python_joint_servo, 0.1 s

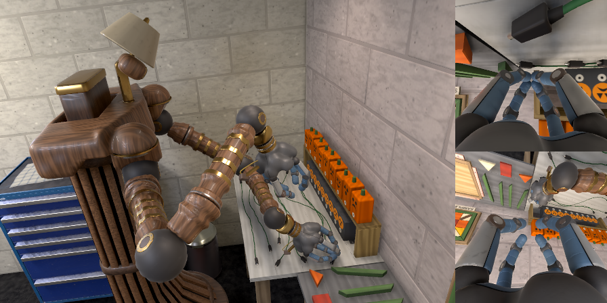R joints 79 92 -59 130 95 -92 -7, 571 -353 411, 42 11 -90, 44 84 31, 35, tips 0 -28 179, 27 0 178, 0 27 178, -27 0 178. L joints -6 57 -82 82 5 -81 35, 745 -285 42, 78 -11 -62, -33 76 -55, 8, tips 0 14 178, 12 0 178, -1 -13 178, -13 0 178. Torso joints 310. Base. Camera 364 -1204 986, 2 90 -44, 99 -7 -10
right.servo_j([1.372, 1.598, -1.038, 2.269, 1.655, -1.600, -0.120])
right.gripper.move(0.035)
right.move_thumb(0.000, -0.028, 0.179)
right.move_index(0.027, 0.000, 0.178)
right.move_middle(0.000, 0.027, 0.178)
right.move_ring(-0.027, 0.000, 0.178)
left.servo_j([-0.111, 0.991, -1.429, 1.425, 0.085, -1.410, 0.611])
left.gripper.move(0.008)
left.move_thumb(0.000, 0.014, 0.178)
left.move_index(0.012, 0.000, 0.178)
left.move_middle(-0.001, -0.013, 0.178)
left.move_ring(-0.013, 0.000, 0.178)
torso.move(0.310)
base.move(0.000, 0.000, 0.000)

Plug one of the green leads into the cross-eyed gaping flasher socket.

right.gripper.move(0.036)
right.move_thumb(0.000, -0.027, 0.179)
right.move_index(0.027, 0.000, 0.179)
right.move_middle(0.000, 0.027, 0.179)
right.move_ring(-0.027, 0.000, 0.179)
left.servo_j([-0.058, 1.000, -1.458, 1.472, 0.119, -1.343, 0.558])
left.gripper.move(0.033)
left.move_thumb(0.000, 0.027, 0.179)
left.move_index(0.027, 0.000, 0.178)
left.move_middle(0.000, -0.027, 0.179)
left.move_ring(-0.027, 0.000, 0.179)
base.move(0.000, 0.000, 0.001)
